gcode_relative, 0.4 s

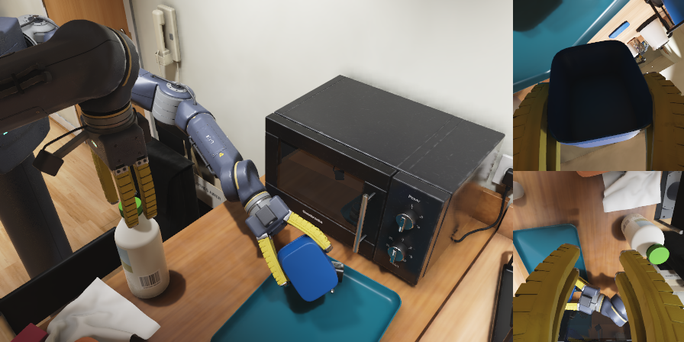R 580 -380 1280, 0 0 -100, -75 67 0, 45. L 858 -251 1037, 70 -63 -35, 70 50 51, 90. Camera 861 -839 1738, -14 78 -62, 99 17 -1

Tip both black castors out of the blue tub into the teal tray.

T1 G91 G1 X0.0 Y0.0 Z0.0 A0.0 B0.0 C0.0 S43.9
T2 G91 G1 X3.3 Y8.7 Z2.9 A-6.7 B4.0 C2.2 S85.7
